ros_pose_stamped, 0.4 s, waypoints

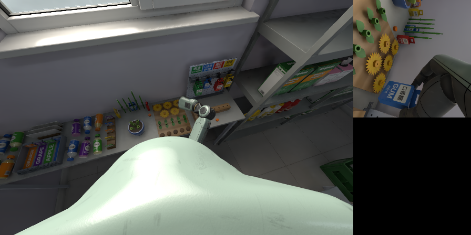R 610 -153 997, 78 -24 -58, 30 95 1, 29, tips 19 22 149, 19 89 150, 8 52 87, -14 49 78. Base. Camera 96 -9 1679, 50 -7 -87, -14 -99 0
pose: {position: {x: 0.6103, y: -0.1531, z: 0.9969}, orientation: {x: 0.138, y: 0.879, z: -0.067, w: 0.452}}
gripper: {position: 0.0294}
thumb: {thumb_x: 0.0195, thumb_y: 0.0224, thumb_z: 0.1491}
index: {index_x: 0.0191, index_y: 0.0894, index_z: 0.1502}
middle: {middle_x: 0.0081, middle_y: 0.0523, middle_z: 0.0874}
ring: {ring_x: -0.0135, ring_y: 0.0488, ring_z: 0.0779}
base: {forward: 0.0000, left: 0.0000, turn_left: 0.000}

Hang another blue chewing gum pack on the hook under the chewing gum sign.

pose: {position: {x: 0.6354, y: -0.3103, z: 1.0342}, orientation: {x: -0.017, y: 0.891, z: 0.009, w: 0.454}}
gripper: {position: 0.0270}
thumb: {thumb_x: 0.0194, thumb_y: 0.0240, thumb_z: 0.1489}
index: {index_x: 0.0191, index_y: 0.0879, index_z: 0.1500}
middle: {middle_x: 0.0081, middle_y: 0.0525, middle_z: 0.0878}
ring: {ring_x: -0.0135, ring_y: 0.0488, ring_z: 0.0773}
base: {forward: -0.0001, left: 0.0000, turn_left: 0.000}
